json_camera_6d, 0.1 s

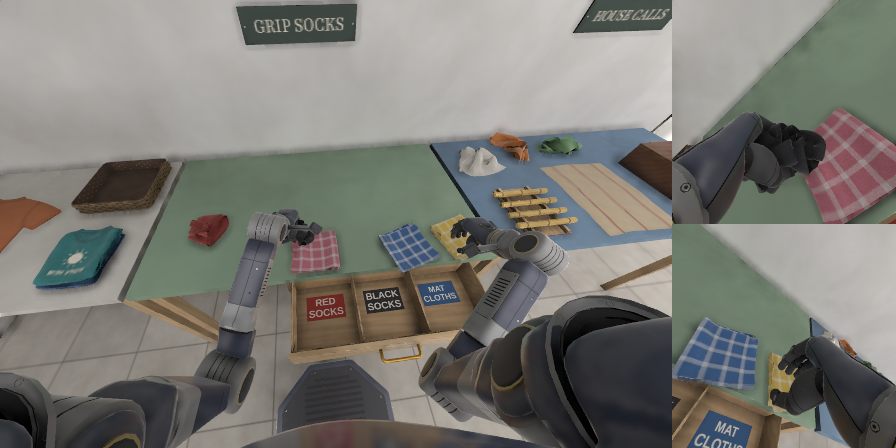R 363 54 666, -1 47 88, -6 -88 47, 31, tips 15 23 124, 21 70 126, 4 70 125, -13 70 122, -27 72 109. L -134 32 726, 0 55 83, -1 83 -55, 19, tips 16 -28 125, 21 -63 125, 4 -61 125, -12 -56 122, -28 -58 110. Base. Camera 1491, 0 -61 -79
{"right": {"position": [0.363, 0.054, 0.666], "rotation": [-0.998, 0.051, -0.039, -0.064, -0.882, 0.466], "gripper": 0.031, "thumb": [0.015, 0.023, 0.124], "index": [0.021, 0.070, 0.126], "middle": [0.004, 0.070, 0.125], "ring": [-0.013, 0.070, 0.122], "little": [-0.027, 0.072, 0.109]}, "left": {"position": [-0.134, 0.032, 0.726], "rotation": [1.000, 0.013, -0.006, -0.014, 0.832, -0.555], "gripper": 0.019, "thumb": [0.016, -0.028, 0.125], "index": [0.021, -0.063, 0.125], "middle": [0.004, -0.061, 0.125], "ring": [-0.012, -0.056, 0.122], "little": [-0.028, -0.058, 0.110]}, "base": [0.000, 0.000, 0.000]}

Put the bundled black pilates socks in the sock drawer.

{"right": {"position": [0.364, 0.054, 0.666], "rotation": [-0.998, 0.052, -0.039, -0.064, -0.883, 0.465], "gripper": 0.032, "thumb": [0.016, 0.023, 0.124], "index": [0.021, 0.069, 0.126], "middle": [0.004, 0.070, 0.125], "ring": [-0.013, 0.070, 0.122], "little": [-0.028, 0.073, 0.109]}, "left": {"position": [-0.100, 0.049, 0.714], "rotation": [1.000, 0.027, -0.016, -0.031, 0.831, -0.556], "gripper": 0.005, "thumb": [0.015, -0.031, 0.124], "index": [0.021, -0.062, 0.125], "middle": [0.004, -0.060, 0.125], "ring": [-0.013, -0.056, 0.122], "little": [-0.028, -0.058, 0.109]}, "base": [0.000, 0.000, 0.000]}
